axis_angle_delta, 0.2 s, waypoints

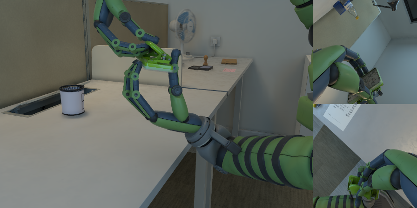R 637 -162 298, -53 66 -53, 63 -11 -77, 2, tips 16 35 147, 23 54 143, 7 51 145. L 624 -143 259, 19 -11 97, -97 15 21, 58, tips 15 -7 147, 23 -79 144, 6 -79 144. Camera 842 362 340, -37 -88 -28, -92 39 0

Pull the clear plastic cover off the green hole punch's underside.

right position: 0.0 0.1 0.1; rotation: 0.26 0.93 0.25 0.2; gripper: 0.0; thumb: 0.3 3.0 -0.5; index: -0.2 -1.2 -0.5; middle: -0.2 -1.5 -0.8
left position: 0.1 0.1 -0.2; gripper: 4.3; thumb: 0.0 -2.4 0.1; index: -0.1 2.2 -0.5; middle: 0.0 1.3 -0.3
